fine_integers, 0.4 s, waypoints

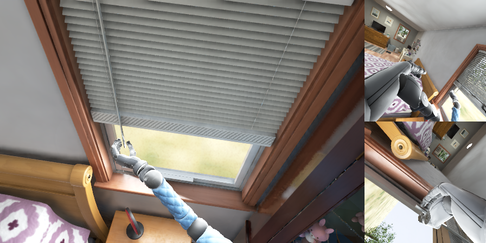R 604 -681 1327, 32 -95 0, 95 32 0, 18, tips 16 29 124, 25 64 125, 6 64 125, -14 65 121. L 288 101 1609, 11 -94 -33, -99 -8 -12, 96, tips 17 13 122, 29 -106 124, 6 -107 125, -18 -107 121. Camera 326 -72 2229, 4 -66 -75, -99 -13 6
60421,-68132,132709,9723,13444,-9644,1836,1639,2929,12376,2505,6396,12462,560,6435,12455,-1415,6464,12135,28767,10097,160943,14889,-14929,11765,9600,1684,1261,12197,2905,-10594,12350,560,-10686,12460,-1800,-10704,12098

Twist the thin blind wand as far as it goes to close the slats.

60688,-68122,132628,12954,11591,-12886,1891,1650,2939,12377,2547,6400,12397,560,6513,12444,-1396,6461,12138,28767,10159,160941,14876,-14933,11778,9600,1684,1261,12197,2905,-10594,12350,560,-10686,12460,-1799,-10704,12098
